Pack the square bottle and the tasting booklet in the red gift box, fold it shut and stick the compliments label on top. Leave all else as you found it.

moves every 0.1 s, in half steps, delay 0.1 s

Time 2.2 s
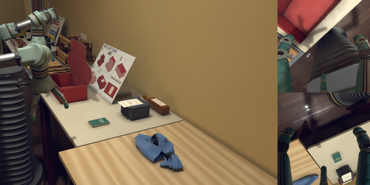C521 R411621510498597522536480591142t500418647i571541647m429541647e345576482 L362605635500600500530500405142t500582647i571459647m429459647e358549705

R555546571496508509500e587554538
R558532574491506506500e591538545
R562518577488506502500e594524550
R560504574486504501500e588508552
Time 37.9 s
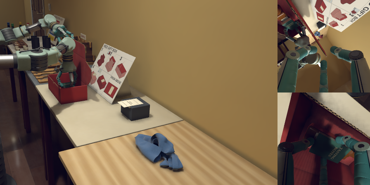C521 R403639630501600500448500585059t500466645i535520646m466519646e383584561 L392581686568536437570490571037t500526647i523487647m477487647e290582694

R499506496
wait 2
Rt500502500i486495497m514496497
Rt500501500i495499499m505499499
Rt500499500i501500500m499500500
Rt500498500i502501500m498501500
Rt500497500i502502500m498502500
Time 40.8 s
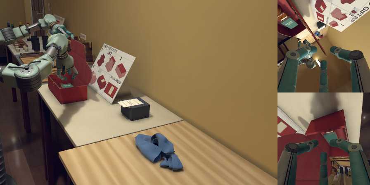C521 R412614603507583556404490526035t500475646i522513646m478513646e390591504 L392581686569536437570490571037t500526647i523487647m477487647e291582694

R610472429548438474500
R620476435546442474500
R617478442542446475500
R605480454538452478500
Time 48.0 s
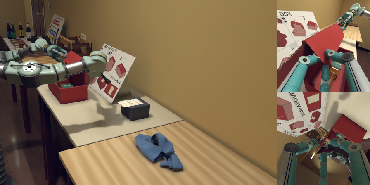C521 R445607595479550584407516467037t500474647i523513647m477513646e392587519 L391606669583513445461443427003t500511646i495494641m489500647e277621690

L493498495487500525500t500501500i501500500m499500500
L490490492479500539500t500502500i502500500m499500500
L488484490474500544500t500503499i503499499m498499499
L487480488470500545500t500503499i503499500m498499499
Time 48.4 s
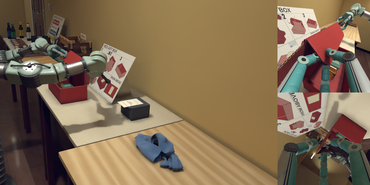C521 R445607596479550584407516467037t500474647i523513647m477513646e392587519 L390605668580520444470433432008t500515647i497492641m487499648e277617692

L487478488468502543500t500511499i516494503m491492499
L488478492467502539500t500513500i519495505m492490500
L489478494467502537500t500512500i518497504
L491476496466500533500t500507500i511499502m498495500
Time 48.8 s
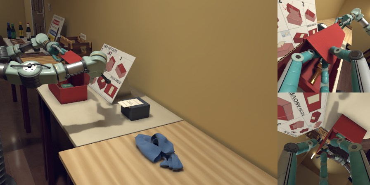C521 R445607595479550584407516467037t500474647i523513647m477513646e392587519 L388603667575527439485417446031t500529646i514488645m479490647e278612694

L491476496464500532500i506500501
L493476495464500532500t500500499
L493476495464500532500t500501500i500501500m502501499
L490474500463500530500t500494499i493504498m508504497
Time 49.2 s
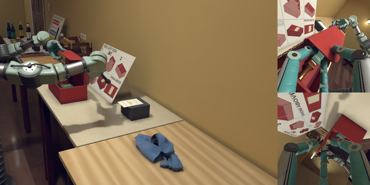C521 R445607595479550584407516467037t500474647i523513647m477513646e392587519 L387600666570527434500407463036t500532646i520488646m480489646e280609694

L485476509467500527500t500487496i485509493m516509492
L468478543476500521500t500480493i478513487m522513487
L450482575483498516500t500499502i509495503m490494503
L447490592482490522500t500506504
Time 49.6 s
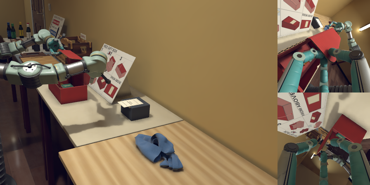C521 R445607595479550584407516467037t500474647i523513647m477513646e392587519 L384597670567525430512403477007t500519643i507497640m493497640e280606695

L453498589474482534500t500510505
L464502577466474546500t500504501
L475508568460470555500t500501500
L478508564457468560500t500499499
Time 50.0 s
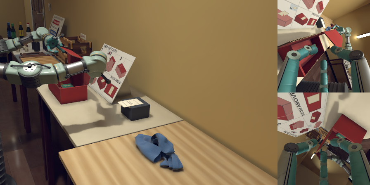C521 R445607596479550584407516467037t500474647i523513647m477513646e392587519 L378597683569528434532406494037t500527647i522487647m477487646e274602698

L480510561455466562500
L480510561455466562500
L482508561457466560500
L480510561457466562500
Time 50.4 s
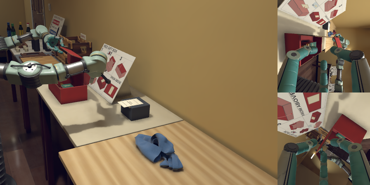C521 R445607595479550584407516467037t500474647i523513647m477513646e392587519 L375599693570535438559423523036t500526646i522487647m477487646e272598700

L482508561457466562500
L483512558455466562500
L492514553455466562500
L519526535455466562500
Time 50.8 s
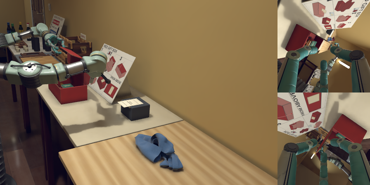C521 R445607596479550584407516467037t500474647i523513647m477513646e392587519 L373602703568543441573453550037t500526646i522487647m477487646e274592701

L546534515459468559500
L549530500470476543500
hold
L513506495494492511500
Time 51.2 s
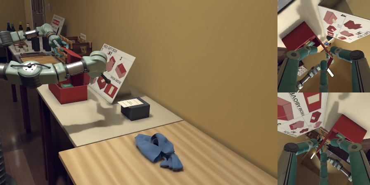C521 R445607595479550584407516467037t500474647i523513647m477513646e392587519 L379607705564549442573483566037t500526646i522487647m477487646e285587697

L499500496
hold
L495498497500500500500
hold
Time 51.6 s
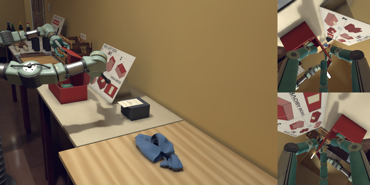C521 R445607595479550584407516467037t500474647i523513647m477513646e392587519 L379607705564550442572484567037t500526646i522487647m477487646e285587697

hold
hold
R482498522 L511498475
R471498547t500504500i497498500m503498500 L525498452t500496500i496502500m503502500
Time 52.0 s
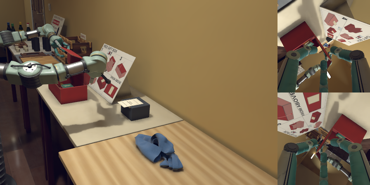C521 R445607596479550584407516467037t500474647i523513647m477513646e392587519 L380607705564550442573484567037t500526646i522487647m477487646e285587696

R459500568t500511500i490494500m509494500 L539498431t500489500i495503500m510506500
R455498572t500504499i495497499m504497499 L540496425i495503500
R464496556t500502500i498499500m502499500 L529496443t500495500i495503500m505503500
Rt500501500i499499500m501500500 L515496464t500498500i495503500m503502500
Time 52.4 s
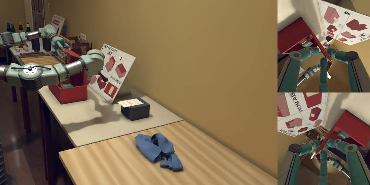C521 R439607606479550584407516467024t500480646i517510646m483510646e392590520 L386607695564550442573484567019t500516646i517490647m485492647e287590696

R488496513t500507498i493496497m507496497 L505496483t500497499i495503498m505503498
Rt500503500i498499500m502499500 Lt500497500i497502500m503502500
Rt500504501i497498501m503498501 Lt500496500i496503500m504502500
Lt500497501m503502501
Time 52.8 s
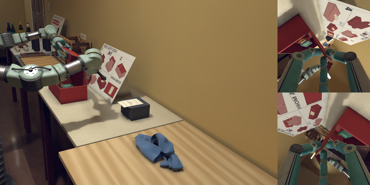C521 R438607608479550584407516467016t500485646i514508646m486508646e392591520 L387607693564550442573484567011t500513646i512493647m489494646e287590695

Rt500504500i497498500m503498500 Lt500496500i495503500m504502500
Rt500506500i495497500m505498500 Lt500499500i495503500m505503500
Ri495497500m504498500 Lt500501500i495503500m501501500
Rt500500499i495497500m504498500 Li494504499
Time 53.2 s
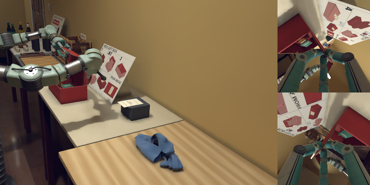C521 R438607608479550584407516467008t500489648i510507647m490506647e392591520 L387607693564550442573484567005t500513647i508495648m492495647e287590695

Rt500499499i494496499 Lt500494497i494504496m506504496
Rt500502499m501499500 Lt500488494i489507491m513507492
Rt500508497i493495495m506496496 Lt500484493i485509488m517510489
Rt500513494i488492491m512493492
